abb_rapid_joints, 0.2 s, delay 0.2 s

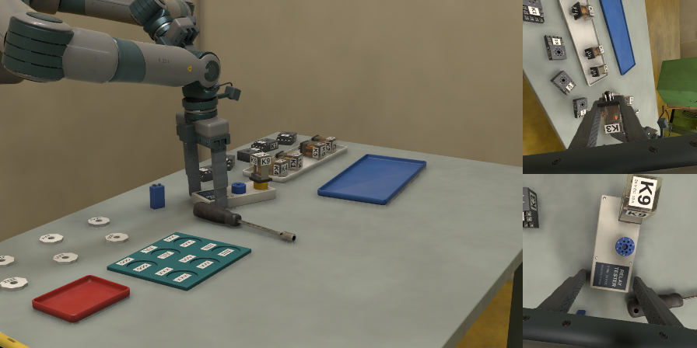R joints 72 75 -87 113 79 -74 14, 505 -452 821, 7 4 -100, 43 -90 0, 90. L joints 78 11 -84 122 38 -73 153, 536 -187 986, 49 -59 -64, 42 -49 76, 34. Torso joints 679. Camera 343 -2063 1340, 16 95 -28, 99 -16 1
T_ROB_R: MoveAbsJ [72.0,74.7,-86.6,113.4,78.7,-74.3,14.4], vmax, fine, tool0;
T_ROB_R: g_MoveTo 90.1;
T_ROB_L: MoveAbsJ [77.8,11.4,-84.5,122.3,38.0,-73.3,153.0], vmax, fine, tool0;
T_ROB_L: g_MoveTo 34.1;
Set_torso [678.9];

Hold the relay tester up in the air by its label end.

T_ROB_R: MoveAbsJ [71.5,74.7,-86.8,113.3,78.3,-73.8,14.6], vmax, fine, tool0;
T_ROB_L: MoveAbsJ [77.7,11.5,-84.4,122.4,38.0,-73.2,153.0], vmax, fine, tool0;
T_ROB_L: g_MoveTo 24.2;
